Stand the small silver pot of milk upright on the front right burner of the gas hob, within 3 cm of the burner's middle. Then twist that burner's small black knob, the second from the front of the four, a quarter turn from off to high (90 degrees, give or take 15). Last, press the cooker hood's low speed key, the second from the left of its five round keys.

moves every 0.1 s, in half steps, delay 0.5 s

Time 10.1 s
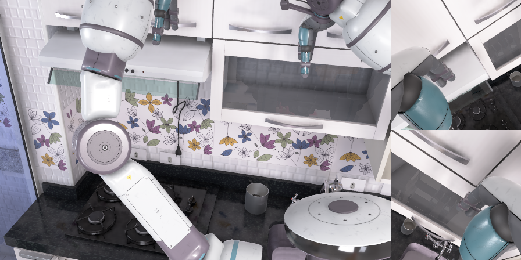C530 R581596524499600500522500597119t521486652i530630654m506630655e658606452 L479573515501600500478500402119t521514652i530370654m506370654e450611433

hold
L500506500
L500518500500502500500
L497538501500506500500
L496562502500510500500
L493584503500512500500
L493598503498514499500
L496606502499514497500
L496610502501516498500
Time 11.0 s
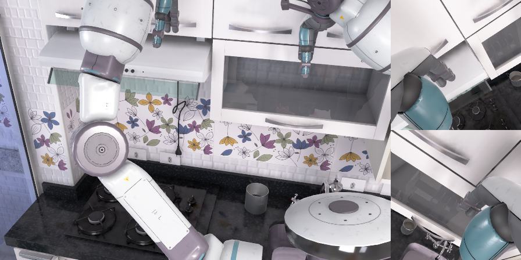C530 R581596524499600500522500597119t521486652i530630654m506630655e658606452 L480576515501600500477500403119t521514652i530370654m506370654e449612433

L496610502500516500500
L498608503498516499500
L498608503498516499500
L498608503498516499500
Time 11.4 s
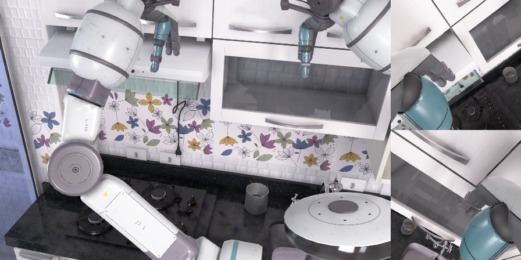C530 R580596524499600500522500597119t521486652i530630654m506630655e658606452 L479595516500600500468500405119t521514652i530370654m506370654e435625432

L496610502498516499500
L496610502498516499500
L498608503498514499500
L498608503500514500500
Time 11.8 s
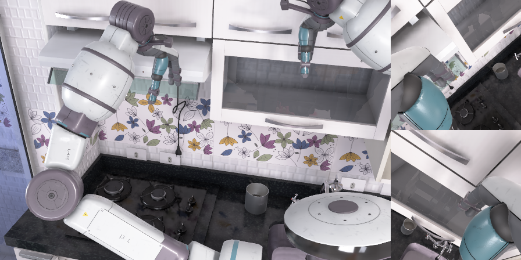C530 R581596524499600500522500597119t521486652i530630654m506630655e658606452 L479619516500600500457500410119t521514652i530370654m506370654e421644434

L498610503500516500500
L498610503498516499500
L500610507498516499500
L504608509499516502500
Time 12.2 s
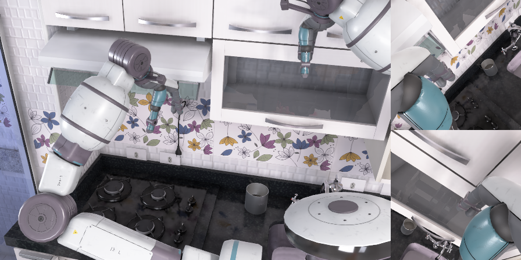C530 R580596524499600500522500597119t521486652i530630654m506630655e658606452 L478643517500600500446500416119t521514652i530370654m506370654e411667439

L509606512499516502500e510612527
L512606514497516501500
L516606519497516501500
L521604524500516500500
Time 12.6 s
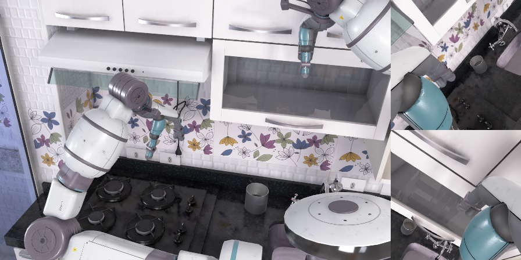C530 R581596524499600500522500597119t521486652i530630654m506630655e658606452 L478667517501600500437501422119t521514652i530370654m506370654e407694447

L525602529500516500500
L530600535500516500500
L536596541500514500500
L541592544500514500500
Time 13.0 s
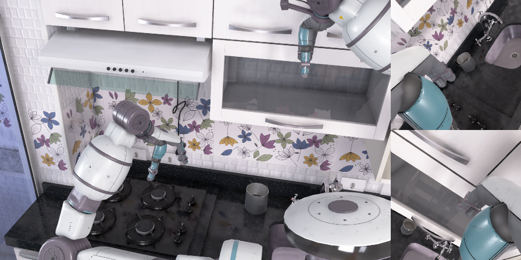C530 R581596524499600500522500597119t521486652i530630654m506630655e658606452 L480690520500600500428500430119t521514652i530370654m506370654e409719454

L547586547500516500500
L550580553502516501500
L554574558502514501500
L559568561501514498500e512494535
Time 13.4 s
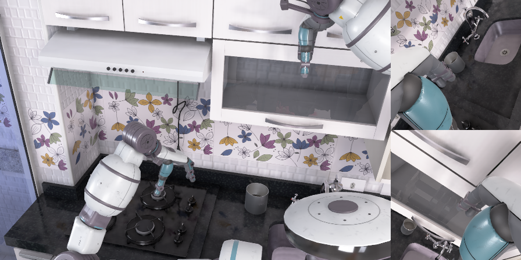C530 R580596524499600500522500597119t521486652i530630654m506630655e658606452 L486713527501600500420500440119t521514652i530370654m506370654e414738456

L560560564501514498500e525510552
L561554565504514498500e539530563
L562548568504514498500e553544571
L567544571501514498500
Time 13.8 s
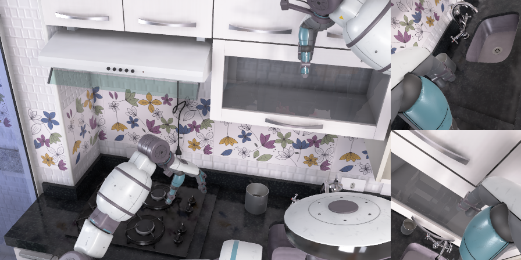C530 R581596524499600500522500597119t521486652i530630654m506630655e658606452 L497731537499600499414499449119t521514652i530370654m506370654e415742457

L571538573501514498500
L574534575503516499500
L576530576503516499500
L576528576503514499500
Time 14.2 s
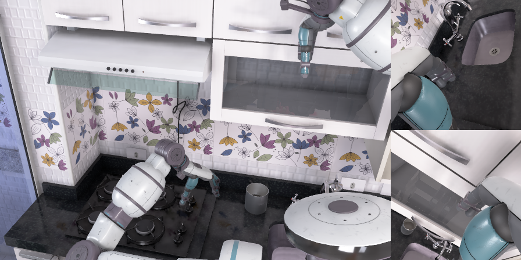C530 R581596524499600500522500598119t521486652i530630654m506630655e658606452 L510744551500600499409499459119t521514652i530370654m506370654e420743467

L576526576503514499500
L576524576500514500500
L575524578500514500500
L575526578503514499500
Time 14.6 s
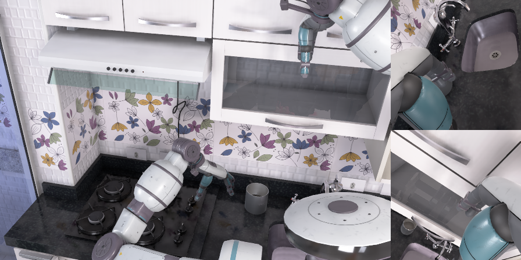C530 R580596524500600500522500597119t521486652i530630654m506630655e658606452 L526753566500600499404500471119t521514652i530370654m506370654e436753485

L575526578503512499500
L576524576503508499500
L575524578503506499500
L573524577
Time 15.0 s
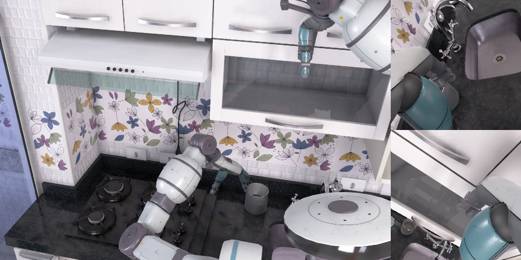C530 R580596524499600500522500597119t521486652i530630654m506630655e658606452 L543759582500600499402500482119t521514652i530370654m506370654e455757502

L571522573
L561520565
L548516552
L530508535
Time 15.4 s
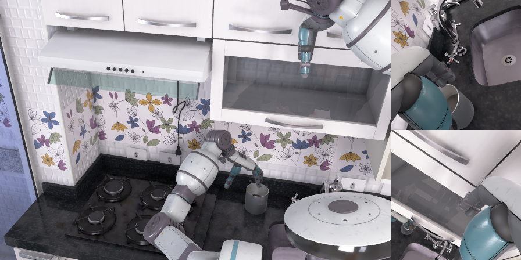C530 R581596524499600500522500597119t521486652i530630654m506630655e658606452 L560765599500600499400500490119t521514652i530370654m506370654e475756514

L515502518
L502500508
hold
hold
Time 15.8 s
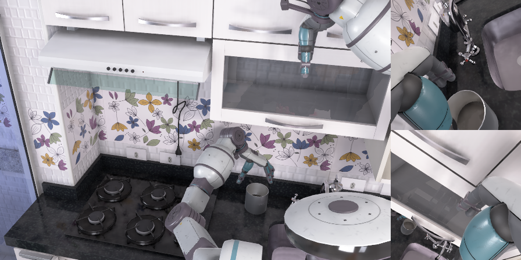C530 R581596524499600500522500597119t521486652i530630654m506630655e658606452 L575770613500600499400500492119t521514652i530370654m506370654e494752524

hold
hold
L502508497
L504522493
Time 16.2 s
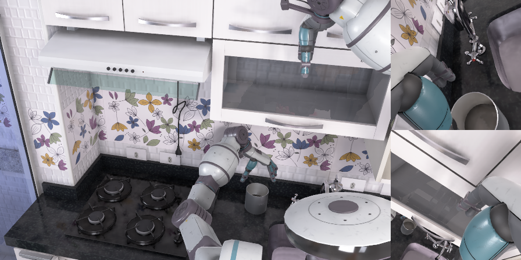C530 R581596524499600500522500597119t521486652i530630654m506630655e658606452 L578771617500600500400500491119t521514652i530370654m506370654e500750526

L503544490
L503560490
L503562495
L501556498
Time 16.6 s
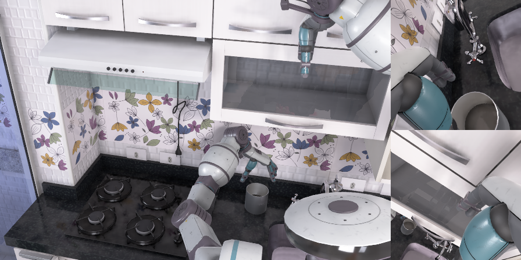C530 R581596524499600500522500597119t521486652i530630654m506630655e658606452 L578771617500600500400500491119t521514652i530370654m506370654e500750526

L500542500
L501530498
L501512498
hold
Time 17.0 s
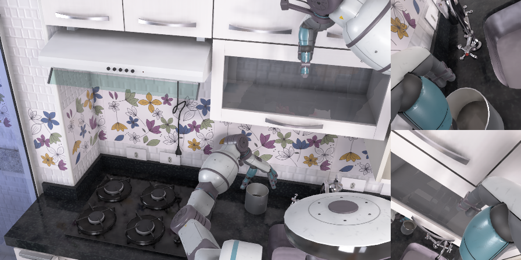C530 R581596524499600500522500597119t521486652i530630654m506630655e658606452 L579779615500600500400500491119t521514652i530370654m506370654e499755523

L500502500
hold
hold
hold
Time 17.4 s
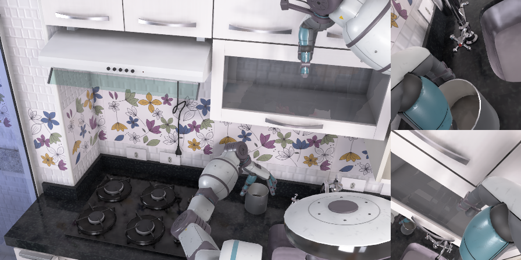C530 R581596524499600500522500597119t521486652i530630654m506630655e658606452 L579789615500600500400500491119t521514652i530370654m506370654e499759522

Lt500497501i500503501m500503500
Lt500496501i500505501m500505500
Lt500496501m500505500
Lt500496501i500505500m500505500
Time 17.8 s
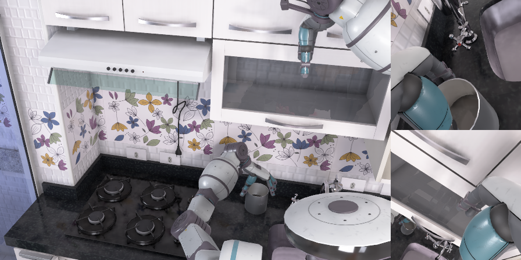C530 R581596524499600500522500597119t521486652i530630654m506630655e658606452 L579790615500600500400500491119t521514652i530370654m506370654e499759521

Lt500494500i500505500m500505500
Lm500505500
Lt500496500i500504500m500505500
Lt500496500i500504500m500505500
Lt500495500i500504500m500505500
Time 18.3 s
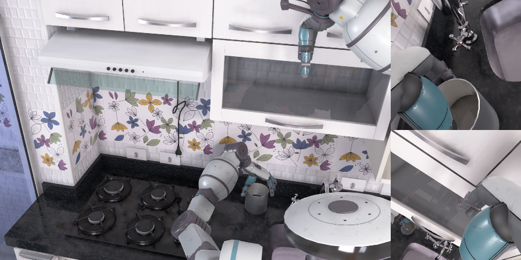C530 R581596524499600500522500597119t521486652i530630654m506630655e658606452 L579790615500600500400500491114t522509653i530376655m506375654e499759521

Li500504500m500505500
Lt500501500i500499500m500505500
Lm500505500
Lt500491501i500505500m500502500
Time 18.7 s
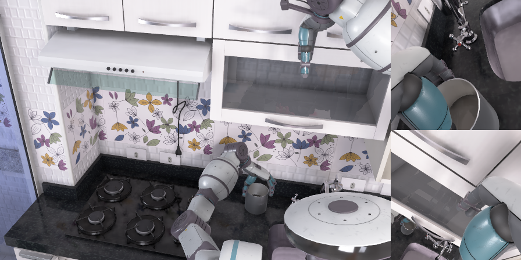C530 R581596524499600500522500597119t521486652i530630654m506630655e658606452 L579790615500600500400500491101t522503653i530382655m506381654e499759521

Lt500474501i500516501m500506500
Lt501460498i500524500m500512499
Lt501457497i499526500m500514499
L500494500t502458497i499527500m500515499
L502486501
L502468501i499527499m501516498
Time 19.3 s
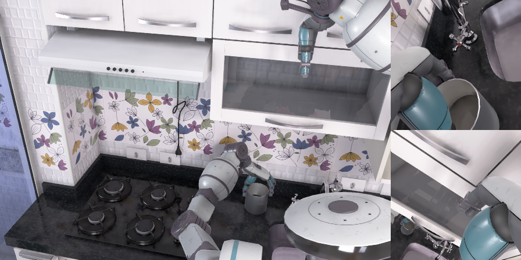C530 R581596524499600500522500597119t521486652i530630654m506630655e658606452 L579790615500600500400500491096t522502653i530384655m506387654e499759521

L500446500
L493422496
L484406492
L466410487e466466505
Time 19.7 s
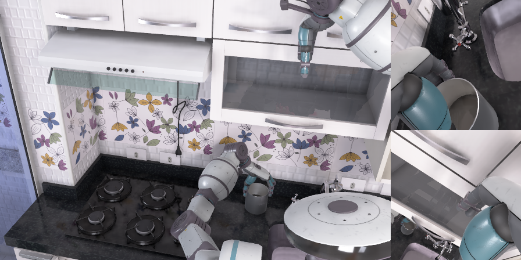C530 R580596524499600500522500597119t521486652i530630654m506630655e658606452 L579790615500600500400500491092t522498654i530386655m505387655e499759521

L441424478499496502500
L417446471499492502500
L404468466500492500500
L398486464498492499500
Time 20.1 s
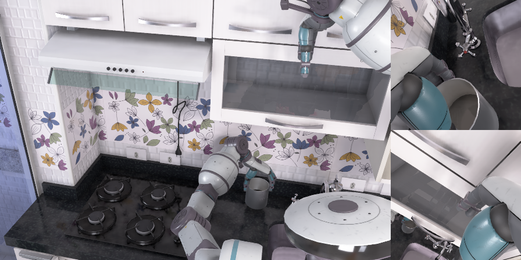C530 R581596524499600500522500598119t521486652i530630654m506630655e657606452 L579782615500600500400500491092t522499654i531386655m506387654e498756523

L399494462498490499500
L399496462500490500500
L399498462499490502500
L399498462497490501500
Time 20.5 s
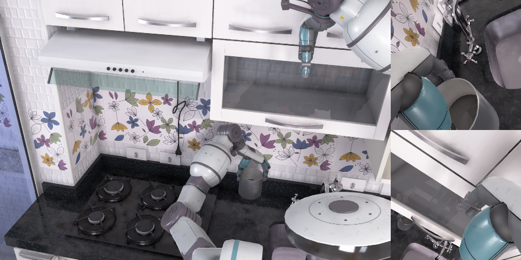C530 R581596524499600500522500597119t521486652i530630654m506630655e658606452 L567763610499600500401499488092t522499654i531386655m506387654e488751522

L399498462498492499500
L398498464500492500500
L398496464499490502500
L399496462499490502500e425482439
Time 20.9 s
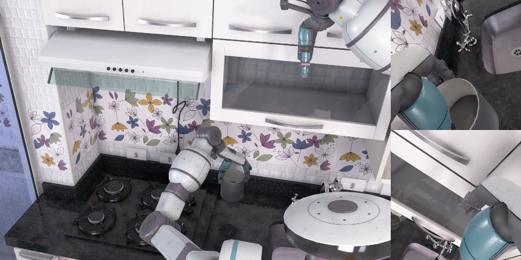C530 R580596524499600500522500597119t521486652i530630654m506630655e658606452 L545762603500600501402500481092t522499654i531386655m506387654e469754513

L400496461497492501500
L399496462498492499500
L401498464500490500500
L400496465499490502500
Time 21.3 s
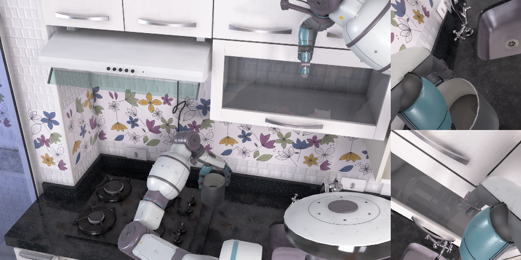C530 R580596524499600500522500597119t521486652i530630654m506630655e658606452 L523762595500600501403501474092t522499654i531386655m506387654e452755501

L401494464499490502500
L399496462499492502500
L399496462499492502500
L402498465500494500500
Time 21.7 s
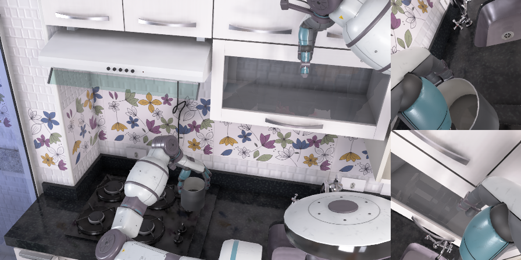C530 R581596524499600500522500597119t521486652i530630654m506630655e658606452 L500762587501600500405501468092t522499654i531386655m506387654e437751487

L405502464500496500500
L416510468
L435516477
L458522484
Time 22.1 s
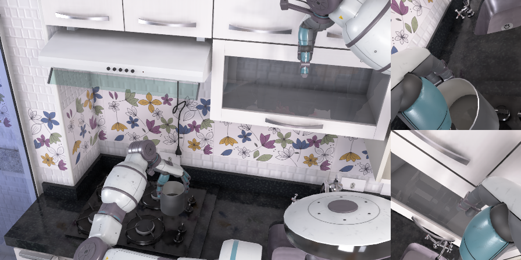C530 R580596524499600500522500597119t521486652i530630654m506630655e658606452 L478762579500600500408500461092t522499654i531386655m506387654e423745472

L479520492
L492512498
L500502500
L503498499499500502500
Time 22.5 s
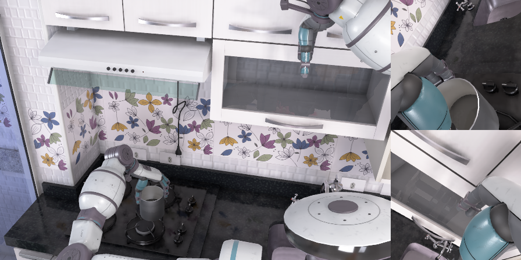C530 R580596524499600500522500597119t521486652i530630654m506630655e658606452 L458763572501600501410501457092t522499654i531386655m506387654e415738458

hold
L501496498
hold
L500498500
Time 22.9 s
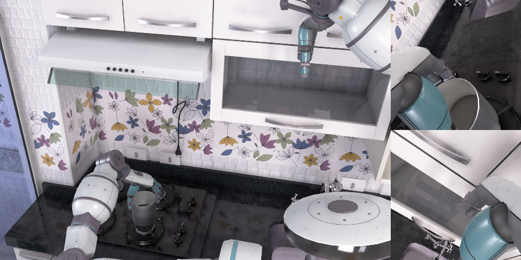C530 R580596524499600500522500598119t521486652i530630654m506630655e658606452 L451768570501600500410501457092t522499654i531386655m506387654e414739455

L501504498
L502510497
L501516494
L500518496
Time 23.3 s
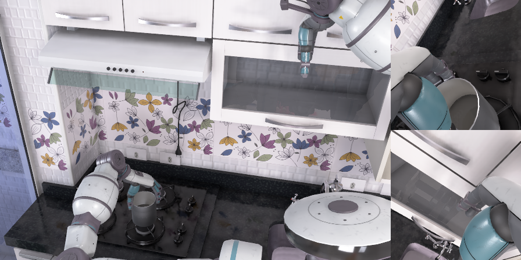C530 R580596524499600500522500597119t521486652i530630654m506630655e658606452 L451768570500600500410500457092t522499654i531386655m506387654e414739455

L500514496
L501506498
L501502498
hold
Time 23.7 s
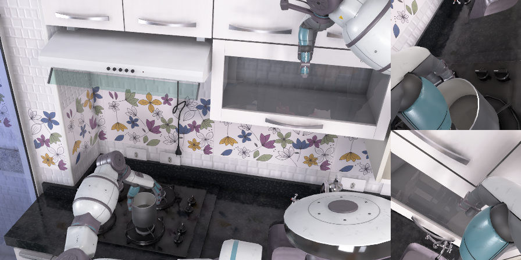C530 R580596524499600500522500597119t521486652i530630654m506630655e658606452 L451769570500600500410500457092t522499654i531386655m506387654e414740455

hold
hold
L500502500t500469499i498520500m501511499
Lt500489501i499507501m501504500
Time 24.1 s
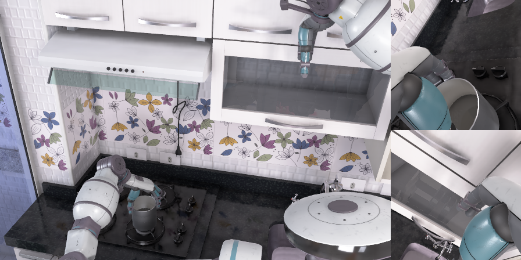C530 R580596524499600500522500597119t521486652i530630654m506630655e658606452 L451774569500600500410500457092t522499654i531386655m506387654e414742454

Lt500501500i500499500m500499500
hold
Li500499500m500499500
Lt500499500i500499500m500499500
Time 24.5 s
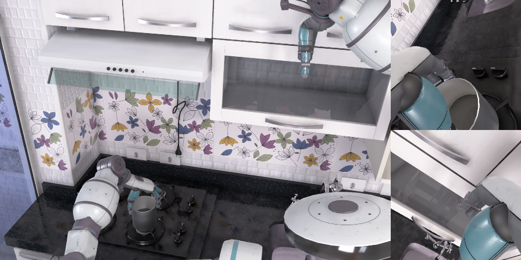C530 R581596524499600500522500597119t521486652i530630654m506630655e658606452 L451774569500600500410500457092t522499654i531387655m506387654e414742453

Lt500501500i500497500m500497500
Lt500506500i500493500m500491500
Lt500510499m500489500
Li500492500m500491500
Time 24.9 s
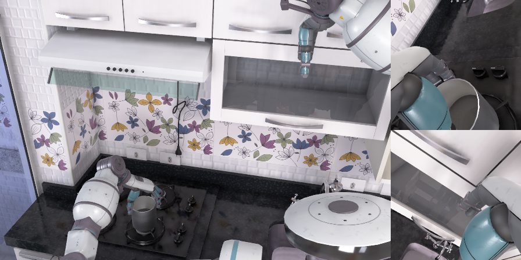C530 R581596524499600500522500597119t521486652i530630654m506630655e658606452 L451774569500600500410500457096t522502653i530385655m506386654e414742453

Lt500503500m500495500
Li499497500
hold
hold
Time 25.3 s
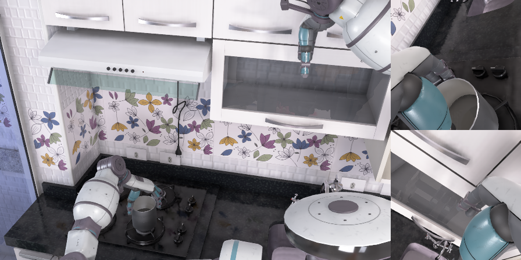C530 R581596524499600500522500597119t521486652i530630654m506630655e658606452 L452774569500600500410500457102t522504653i530381655m506382655e414742453

L500498500
L500492500
L500482500
L500468500
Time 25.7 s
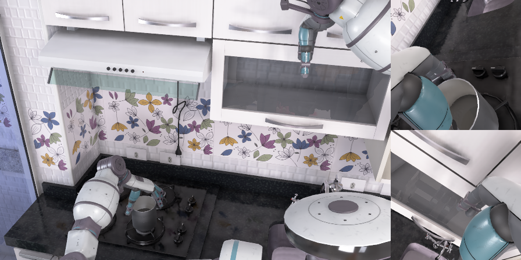C530 R581596524499600500522500597119t521486652i530630654m506630655e658606452 L452774569500600500410500457119t522512652i530373654m505373655e414742453

L500456500
L500448500e493470508
L501450498e493470508
L500462500e495478504
